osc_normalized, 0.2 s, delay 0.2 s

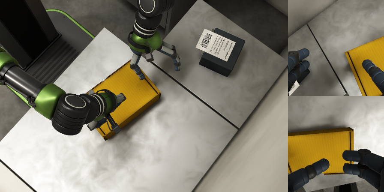R 541 -87 955, 2 3 -100, -18 -98 -3, 20, tips 0 -19 129, 12 18 131, -12 17 131. L 570 110 973, 56 -10 -82, -56 -78 -28, 92, tips 0 55 145, 12 -54 147, -12 -54 147. Base. Camera 764 -189 2030, -16 19 -97, 76 65 1

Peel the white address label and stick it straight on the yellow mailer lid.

[0.000, 0.000, 0.000, 0.000, 0.000, 0.000, 0.69, 0.000, 0.000, 0.000, 0.000, 0.000, 0.000, 0.000, 0.000, 0.000, 0.000, 0.000, 0.000, 0.000, 0.000, 0.000, -1.00, 0.000, 0.019, -0.003, 0.000, -0.039, -0.007, 0.000, -0.020, -0.002, 0.000, 0.000, 0.000]
